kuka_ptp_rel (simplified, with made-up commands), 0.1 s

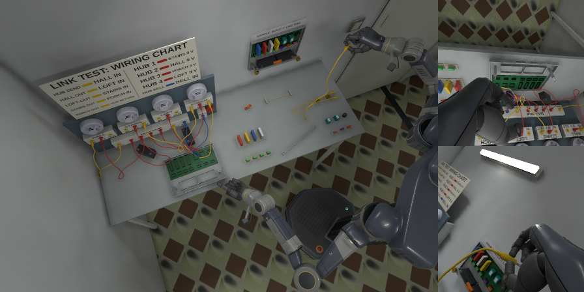R joints 79 88 -52 103 81 -50 13, 544 -325 541, 66 14 -74, 72 16 67, 0, tips 18 35 106, 19 56 108, 7 45 63, -10 43 56, -22 42 51. L joints 76 71 -94 93 42 -38 -126, 614 411 241, 97 23 0, -6 25 97, 16, tips 15 -25 125, 15 -69 126, 7 -44 74, -10 -40 66, -21 -39 59. Torso joints 691. Base. Camera 411 607 1474, 25 -25 -93, -76 -65 -3

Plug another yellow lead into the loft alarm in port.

R: PTP_REL {A1 0.14, A2 -0.09, A3 -0.10, A4 0.07, A5 0.06, A6 0.12, A7 -0.11}
R: GRIP(0.0)
L: PTP_REL {A1 0.02, A2 -0.06, A3 -0.03, A4 0.02, A5 -0.09, A6 0.02, A7 0.02}
L: GRIP(16.3)
